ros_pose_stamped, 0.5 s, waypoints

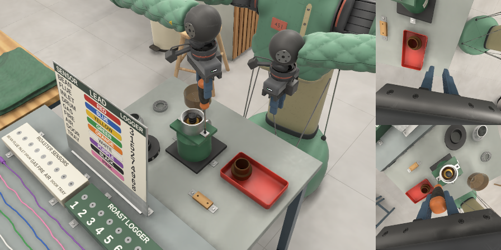R 691 -34 305, 0 0 -100, -51 -86 0, 29. L 567 136 222, 0 0 -100, -99 14 0, 22. Camera 1343 394 989, -55 -42 -72, -56 83 -5
right_pose: {position: {x: 0.6906, y: -0.0337, z: 0.3051}, orientation: {x: 0.964, y: -0.264, z: 0.002, w: 0.000}}
right_gripper: {position: 0.0287}
left_pose: {position: {x: 0.5675, y: 0.1355, z: 0.2216}, orientation: {x: 0.656, y: -0.754, z: 0.001, w: 0.001}}
left_gripper: {position: 0.0220}

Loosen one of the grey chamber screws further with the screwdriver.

right_pose: {position: {x: 0.6921, y: -0.0331, z: 0.3052}, orientation: {x: 0.674, y: -0.739, z: 0.001, w: 0.000}}
right_gripper: {position: 0.0234}
left_pose: {position: {x: 0.5671, y: 0.1360, z: 0.2219}, orientation: {x: 0.656, y: -0.755, z: 0.000, w: 0.000}}
